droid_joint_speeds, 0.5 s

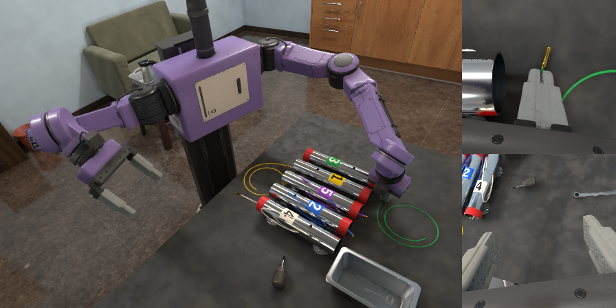R joints 100 111 109 123 93 86 -44, 410 -393 309, 58 40 -70, 57 -82 0, 94. L joints 90 20 70 55 58 101 99, 633 224 15, -2 28 -96, 100 7 0, 1. Torso joints 695. Base. Camera 881 -415 737, -67 36 -65, 56 82 -13

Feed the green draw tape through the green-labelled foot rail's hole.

[0.00, 0.01, 0.00, 0.01, 0.01, 0.00, -0.01, 0.00, 0.19, 0.09, -0.01, 0.16, 0.01, 0.14, -0.04, 1.00, 0.000, 0.000, 0.000, 0.000]
